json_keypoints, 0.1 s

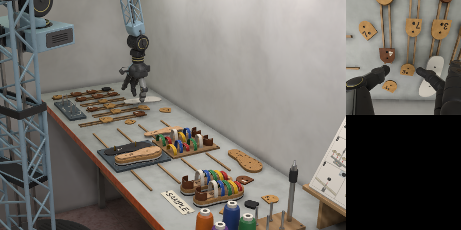R 669 -26 85, -1 1 -100, 44 90 0, 67, tips 0 -47 173, 30 120 161, 0 44 175, -30 124 157. Base. Camera -1354 -1748 1020, 75 56 -36, 60 -80 1
{"arm": {"points": [670.3, -26.4, 205.1, 650.3, -65.0, 85.0, 688.5, 13.4, 85.1], "thumb": [0.0, -46.8, 172.6], "index": [30.3, 119.8, 161.3], "middle": [0.0, 43.7, 174.6], "ring": [-30.3, 124.4, 157.3]}, "base": [0.0, 0.0, 0.000]}

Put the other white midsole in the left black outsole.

{"arm": {"points": [714.4, 9.3, 203.0, 694.9, -29.3, 82.8, 733.1, 49.2, 83.1], "thumb": [0.0, -47.1, 172.3], "index": [30.3, 122.9, 158.2], "middle": [0.0, 44.5, 174.8], "ring": [-30.3, 123.9, 157.5]}, "base": [0.1, 0.0, 0.000]}
